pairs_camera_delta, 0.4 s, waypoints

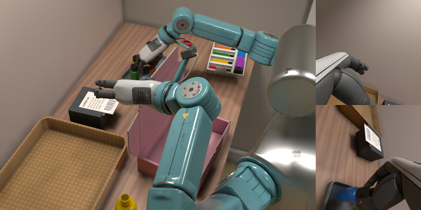R -40 -126 1386, -18 48 86, -86 34 -37, 13, tips 15 26 125, 15 64 126, 7 44 74. L -72 -48 897, -23 -19 95, 97 -11 22, 96, tips 15 12 123, 21 -106 124, 4 -106 125. Base. Camera 960, 1 -72 -69

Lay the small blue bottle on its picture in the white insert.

R: position x=+1 y=-8 z=-7 rotation rx=+0.0 ry=+0.1 rz=-0.1 grip=-13 thumb thumb_x=+2 thumb_y=+11 thumb_z=-3 index index_x=+2 index_y=-12 index_z=-5 middle middle_x=+0 middle_y=+0 middle_z=-4 | L: position x=+0 y=+0 z=+0 | base forward=+0 left=+0 turn_left=+0.0
